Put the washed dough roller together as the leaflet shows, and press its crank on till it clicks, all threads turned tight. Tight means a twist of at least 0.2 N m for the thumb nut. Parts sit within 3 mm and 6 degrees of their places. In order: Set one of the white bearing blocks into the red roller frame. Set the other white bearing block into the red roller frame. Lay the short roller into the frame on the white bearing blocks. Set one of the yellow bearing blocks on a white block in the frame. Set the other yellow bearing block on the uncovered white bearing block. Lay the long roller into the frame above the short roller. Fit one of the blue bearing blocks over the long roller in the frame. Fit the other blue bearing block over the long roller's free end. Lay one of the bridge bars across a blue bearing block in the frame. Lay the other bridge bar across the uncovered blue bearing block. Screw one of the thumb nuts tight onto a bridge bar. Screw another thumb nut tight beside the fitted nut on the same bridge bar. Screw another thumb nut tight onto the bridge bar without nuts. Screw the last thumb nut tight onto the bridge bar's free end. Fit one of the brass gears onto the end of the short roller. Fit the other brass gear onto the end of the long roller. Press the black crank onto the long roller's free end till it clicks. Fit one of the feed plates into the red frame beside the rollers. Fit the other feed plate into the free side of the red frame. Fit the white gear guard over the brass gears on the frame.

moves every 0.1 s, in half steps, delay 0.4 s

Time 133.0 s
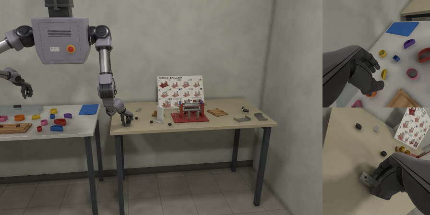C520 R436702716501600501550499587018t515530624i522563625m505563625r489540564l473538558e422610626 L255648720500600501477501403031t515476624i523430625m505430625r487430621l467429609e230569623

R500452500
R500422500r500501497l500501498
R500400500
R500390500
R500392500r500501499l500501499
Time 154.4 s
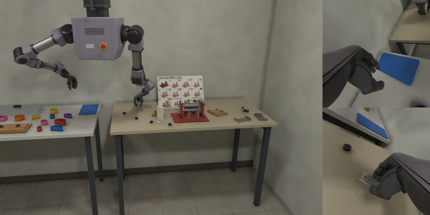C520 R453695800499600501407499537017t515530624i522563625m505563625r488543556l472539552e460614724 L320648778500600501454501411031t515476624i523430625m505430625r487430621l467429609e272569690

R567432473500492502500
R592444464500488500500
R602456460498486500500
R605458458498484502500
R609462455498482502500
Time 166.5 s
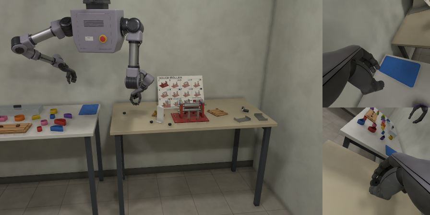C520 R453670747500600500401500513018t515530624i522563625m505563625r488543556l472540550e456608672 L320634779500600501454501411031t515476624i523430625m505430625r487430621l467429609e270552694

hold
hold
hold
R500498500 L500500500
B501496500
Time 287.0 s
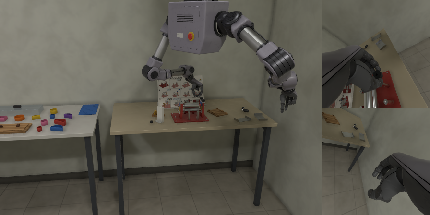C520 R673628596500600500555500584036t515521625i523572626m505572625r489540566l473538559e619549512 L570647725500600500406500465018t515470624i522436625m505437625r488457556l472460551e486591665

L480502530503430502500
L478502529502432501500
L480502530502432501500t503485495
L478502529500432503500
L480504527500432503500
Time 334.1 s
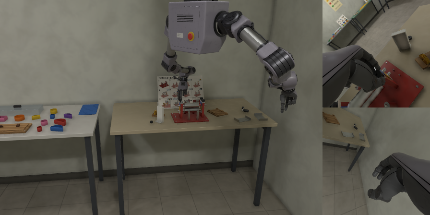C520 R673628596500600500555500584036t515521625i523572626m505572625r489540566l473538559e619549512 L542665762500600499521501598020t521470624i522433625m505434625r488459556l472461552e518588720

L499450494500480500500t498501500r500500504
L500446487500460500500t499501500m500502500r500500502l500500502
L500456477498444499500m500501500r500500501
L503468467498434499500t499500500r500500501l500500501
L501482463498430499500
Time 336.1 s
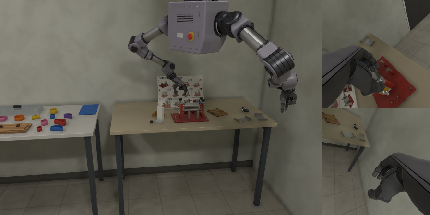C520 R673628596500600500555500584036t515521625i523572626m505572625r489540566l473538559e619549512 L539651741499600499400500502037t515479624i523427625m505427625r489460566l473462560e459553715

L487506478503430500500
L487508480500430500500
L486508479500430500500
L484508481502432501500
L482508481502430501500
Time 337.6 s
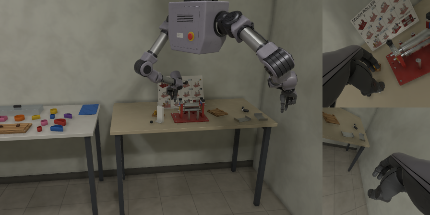C520 R673628596500600500555500584036t515521625i523572626m505572625r489540566l473538559e619549512 L527656726501600500525500403037t515479624i523427625m505427625r489460566l473462560e476580649

L427540490499454502500
L408550499499474502500
L402556507
L402562517
L409568521
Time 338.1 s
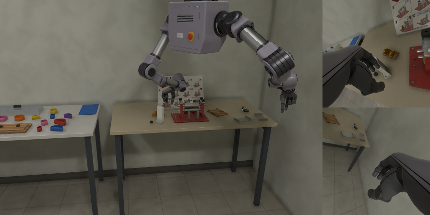C520 R673628596500600500555500584036t515521625i523572626m505572625r489540566l473538559e619549512 L516661723501600500573500432037t515479624i523427625m505427625r489460566l473462560e482585649

L419578524
L430584523
L455578516
L477562510
L492542504
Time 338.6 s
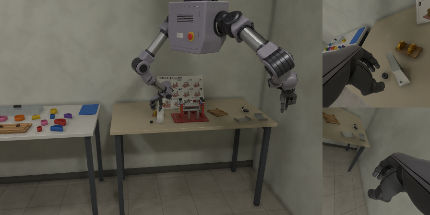C520 R673628596500600500555500584036t515521625i523572626m505572625r489540566l473538559e619549512 L492677726500600500578500438037t515479624i523427625m505427625r489460566l473462560e470580659

L499524502
L500510500
hold
hold
L500500500
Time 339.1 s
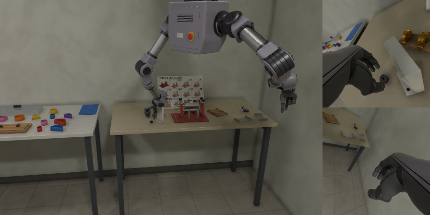C520 R673628596500600500555500584036t515521625i523572626m505572625r489540566l473538559e619549512 L484693729500600500578499438037t515479624i523427625m505427625r489460566l473462560e475585666

hold
L500508500
L501518498500502500500
L503528500
L502530501
L502526501
L500520500
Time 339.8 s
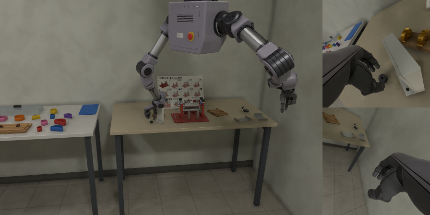C520 R673628596500600500555500584036t515521625i523572626m505572625r489540566l473538559e619549512 L484695729500600500578500438037t515479624i523427625m505427625r489460566l473462560e477586667

L500512500
hold
hold
hold
hold
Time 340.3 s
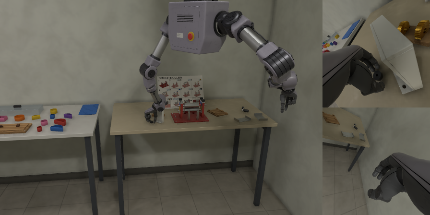C520 R673628596500600500555500584036t515521625i523572626m505572625r489540566l473538559e619549512 L484702729500600500578500437037t515479624i523427625m505427625r489460566l473462560e482589668

hold
hold
L497500500
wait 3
Lt500499500i500501500m500502500
Lt500496500i500505500m500505500
Lt500492500i499508500m500508500
Lt500491500i499507500m500505500
Lt500497500i500505500m500505500
Li500504500m500504500
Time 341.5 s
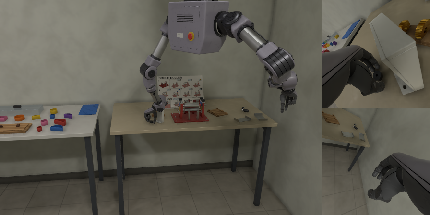C520 R673628596500600500555500584036t515521625i523572626m505572625r489540566l473538559e619549512 L484702729500600500578500437036t515479624i523427625m505428625r489460566l473462560e482590669

Lt500496499i500503499m500503499r500500499l500500499
Lt501488497i500504499m500504498r500500497l500500497
Lt502482495i500506498m500506497
L500496500t502484495r500500497l500500497
L500492500t502484496i499508498m500509497r500500497
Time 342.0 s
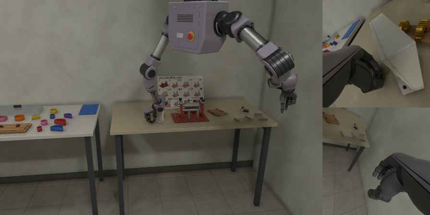C520 R673628596500600500555500584036t515521625i523572626m505572625r489540566l473538559e619549512 L484702729500600500578500437021t515473624i522436625m505436626r489460566l473462560e482589669

L500484500l500500498
L500478500r500500497l500500498
L500470500t501485495l500499498
L500468500r500499497l500499498
L500476500
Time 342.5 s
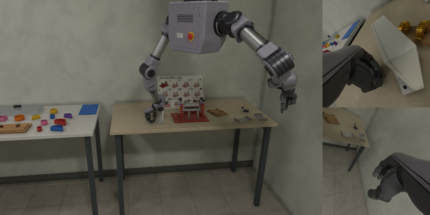C520 R673628596500600500555500584036t515521625i523572626m505572625r489540566l473538559e619549512 L484701729500600500578500437018t515469624i522436625m505436625r489460561l473462555e482589668

Lr500499498l500499498
hold
hold
L503474500r500498499l500499499
L506446499500496500500
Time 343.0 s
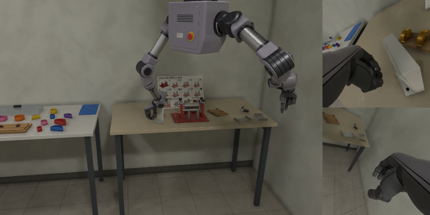C520 R673628596500600500555500584036t515521625i523572626m505572625r489540566l473538559e619549512 L484694729500600500578500437018t515470624i522436625m505436625r488459557l473461553e477586666

L518416499502490501500
L538402499502484501500
L560404503500480500500
L576410509500478500500
L590422520499476502500
L600434527499474502500
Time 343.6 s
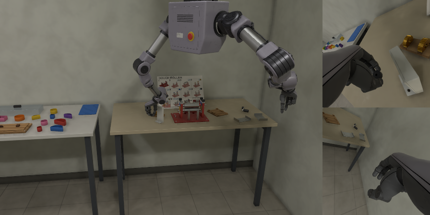C520 R673628596500600500555500584036t515521625i523572626m505572625r489540566l473538559e619549512 L485685729500600500580500440018t515470624i522436625m505436625r488457556l472460551e471581665

L605444534499472502500
L607452538500472500500
L607462541500474500500
L609470545499476502500
L612480547499480502500
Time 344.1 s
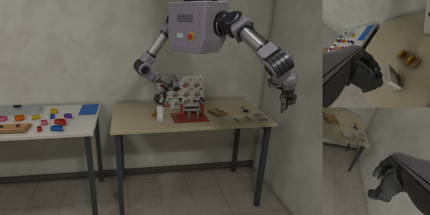C520 R673628596500600500555500584036t515521625i523572626m505572625r489540566l473538559e619549512 L504663732499600501590501456018t515470624i522436625m505436625r488457556l472460551e475584666

L605492547500482500500
L579512535500488500500
L548528523500494500500
L520530510
L508522503500498500500
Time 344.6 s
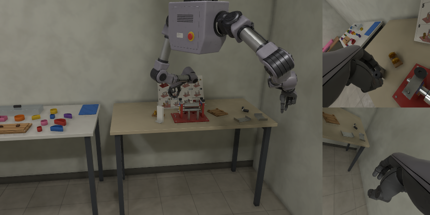C520 R673628596500600500555500584036t515521625i523572626m505572625r489540566l473538559e619549512 L532654743499600500597501477018t515470624i522436625m505436625r488457556l472460551e502598677

L500512500t503485495
hold
hold
hold
L503506500503500500500
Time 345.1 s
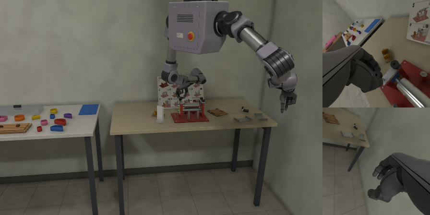C520 R673628596500600500555500584036t515521625i523572626m505572625r489540566l473538559e619549512 L544659748499600500599501483018t515470624i522436625m505436625r488457556l472460551e517601682

L503512500
L501514498503502500500
L500512500502504501500
L500510500500506500500
L500508500500506500500
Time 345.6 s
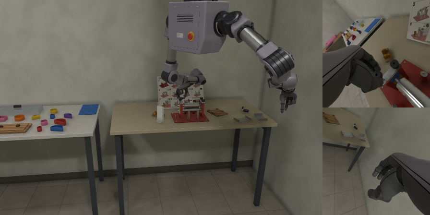C520 R673628596500600500555500584036t515521625i523572626m505572625r489540566l473538559e619549512 L544660748499600501599502483018t516470624i522436625m505436625r488457556l472460550e518601682

L500508500500506500500
L500510500500506500500
L500510500500506500500t500485495
L500508500500506500500
hold
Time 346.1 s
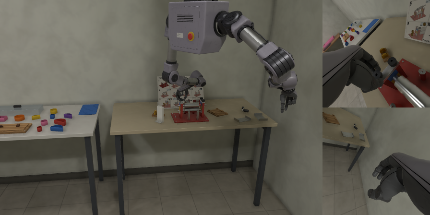C520 R673628596500600500555500584036t515521625i523572626m505572625r489540566l473538559e619549512 L544663748499600502598502480018t516470624i522436625m505436625r488457556l472460551e518601681

hold
L500502500500516500500
L500502500500538500500
L501502498500572500500
L501500498500600500500
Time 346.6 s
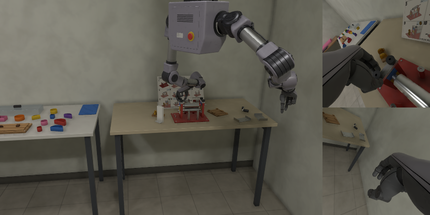C520 R673628596500600500555500584036t515521625i523572626m505572625r489540566l473538559e619549512 L544665748498600502597502475018t515470624i522437625m505436625r488457556l472460551e518601680

L500500497501620498500
L500500497501622498500
L498500499503622500500
L498502499501620498500
L497500498501622498500
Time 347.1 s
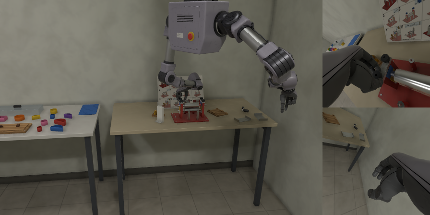C520 R673628596500600500555500584036t515521625i523572626m505572625r489540566l473538559e619549512 L544665748499600502576502436018t515470624i522437625m505436625r488457556l472460551e510600672

L497500498501622498500
L498500499501612498500
L497500500498600499500
L497500500498594499500
L497500500500588500500
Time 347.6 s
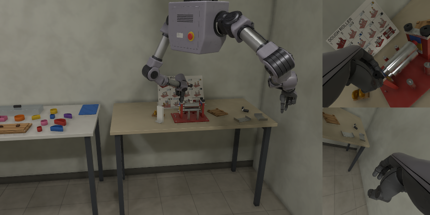C520 R673628596500600500555500584036t515521625i523572626m505572625r489540566l473538559e619549512 L544665747501600502481502402018t515470624i522437625m505437625r488457556l472460551e483590669

L496502502500588500500
L498502503497590500500
L498500503497594500500
L498500503498600499500
L499500502498608499500
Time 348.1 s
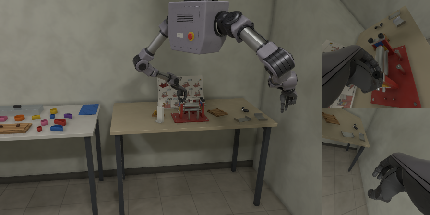C520 R673628596500600500555500584036t515521625i523572626m505572625r489540566l473538559e619549512 L544665747502600501412502453018t515470624i522437625m505436625r488457556l472460551e468579688

L499500504497616500500
L499500504499622502500
L500500503499622502500
L502500504499624502500
L502500504498614503500
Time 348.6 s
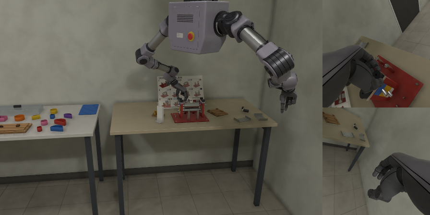C520 R673628596500600500555500584036t515521625i523572626m505572625r489540566l473538559e619549512 L543665747502600500406502534018t516470623i522437625m505436625r488457556l472460551e472573710

L503500502499596504500
L502500501500566503500
L502500501500534503500
hold
hold
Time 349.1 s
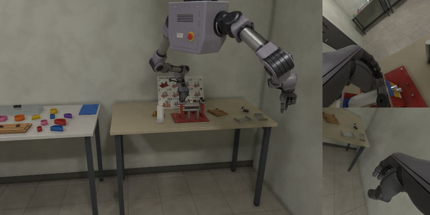C520 R673628596500600500555500584036t515521625i523572626m505572625r489540566l473538559e619549512 L543665748501600499483502599018t516470623i522437625m505436625r488457556l472460551e498587714

L502500501500502500500t500486497
L502500501500500500500t500493499i500504499m500504499
L502500501500498500500t500500499i500499500m500501500
L500500500500492500500t500500499m500499500
L500500500500484500500t500501500
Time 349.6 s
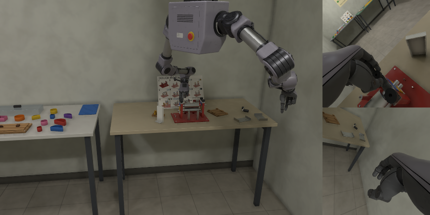C520 R673628596500600500555500584036t515521625i523572626m505572625r489540566l473538559e619549512 L543665748499600498514502599018t516470623i522437625m505436625r488457556l472460551e507591712

L500500500503460500500i500499500m500499500
L500500500503432500500t500501500m500499500
L497498500503404500500t500505500i501494500m500494500r500501501l500500501
L498498499502386497500t500506500i501493500r500502505l500501504
L498498496502376497500r500503506l500501504
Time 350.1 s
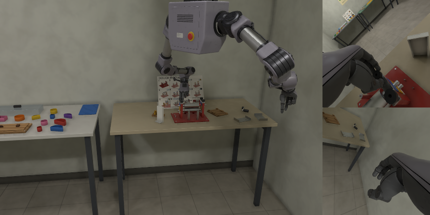C520 R673628596500600500555500584036t515521625i523572626m505572625r489540566l473538559e619549512 L543665748499600498508502600022t516472624i522435625m505435626r488457556l472460551e506591712

L498498496500376497500i500499500r500502507l500501505
L500498497500380497500r500501505l500501504
L500500497500380497500t499501501r500500504l500501504
L501502496501392496500
L504500495502398497500
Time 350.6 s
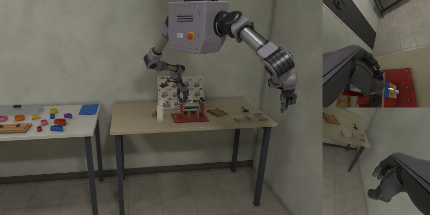C520 R673628596500600500555500584036t515521625i523572626m505572625r489540566l473538559e620549512 L543665748499600501431498573034t516477624i523428626m505429626r488459560l473461554e483580713

L504498498502404497500
L504498498502404497500
L503500500503404500500
L501502498502404501500
L503502500502396501500
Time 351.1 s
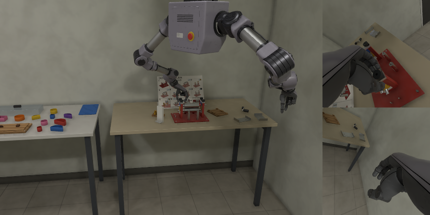C520 R673628596500600500555500584036t515521625i523572626m505572625r489540566l473538559e619549512 L543665748499600499401499483035t515479625i523428626m505429626r489460566l473462559e468574699

L503502500503390500500
L503500502504382501500
L500500503503378502500
L500500503500376503500
L502500501500376503500
